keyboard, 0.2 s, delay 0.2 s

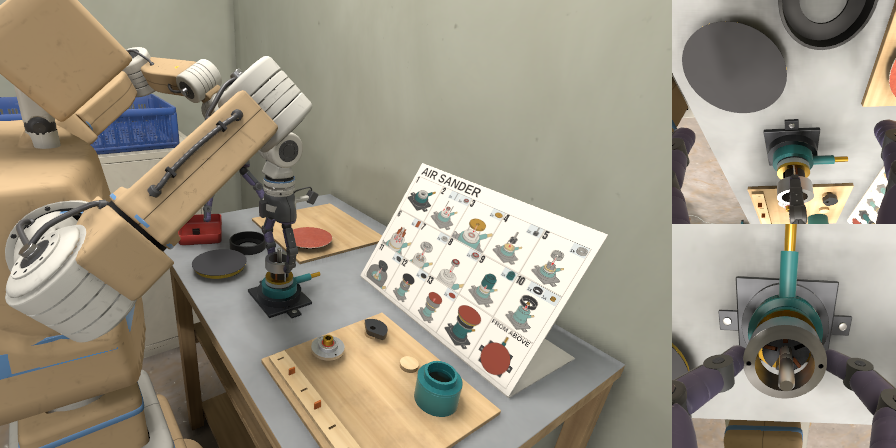R -95 429 765, 0 100 0, 56 0 -83, 51, tips 0 -34 146, 0 34 147. L -210 388 917, 19 94 -28, 83 0 55, 126, tips 0 75 146, 0 -74 147. Base. Camera 524, 2 41 91, 100 -5 0

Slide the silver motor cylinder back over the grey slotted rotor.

R> a1 f5 x14
